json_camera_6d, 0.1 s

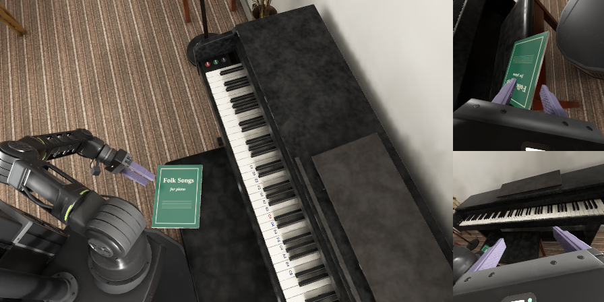R -127 488 666, 69 -28 66, 58 77 -27, 110. L -286 102 1307, 78 52 35, -56 34 75, 56. Camera 1762, -3 -41 -91
{"right": {"position": [-0.127, 0.488, 0.666], "rotation": [0.432, -0.569, -0.699, 0.576, 0.771, -0.272], "gripper": 0.110}, "left": {"position": [-0.286, 0.102, 1.307], "rotation": [-0.278, 0.782, -0.559, -0.562, 0.339, 0.754], "gripper": 0.056}}

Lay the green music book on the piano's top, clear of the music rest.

{"right": {"position": [-0.127, 0.488, 0.667], "rotation": [0.434, -0.569, -0.699, 0.575, 0.772, -0.271], "gripper": 0.110}, "left": {"position": [-0.285, 0.114, 1.326], "rotation": [-0.357, 0.820, -0.448, -0.485, 0.247, 0.839], "gripper": 0.056}}
